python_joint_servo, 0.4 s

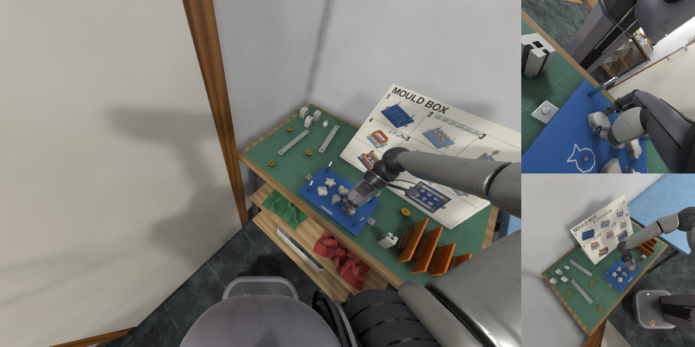R joints 140 58 6 97 -29 -72 -131, 366 -300 809, 1 0 -100, -56 83 0, 12, tips 14 23 104, 14 56 105, 5 38 52, -8 36 47. Torso joints 686. Base. Head 0 54. Camera 123 -2 1349, 58 0 -81, 0 -100 0
arm.servo_j([2.436, 1.009, 0.112, 1.684, -0.503, -1.248, -2.279])
arm.gripper.move(0.012)
arm.move_thumb(0.014, 0.023, 0.104)
arm.move_index(0.014, 0.056, 0.105)
arm.move_middle(0.005, 0.038, 0.052)
arm.move_ring(-0.008, 0.036, 0.047)
torso.move(0.686)
base.move(0.000, 0.000, 0.000)
head.move(-0.001, 0.949)

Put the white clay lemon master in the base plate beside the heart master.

arm.servo_j([2.434, 1.009, 0.113, 1.683, -0.503, -1.248, -2.279])
arm.gripper.move(0.017)
arm.move_thumb(0.014, 0.019, 0.104)
arm.move_index(0.014, 0.060, 0.105)
arm.move_middle(0.005, 0.038, 0.053)
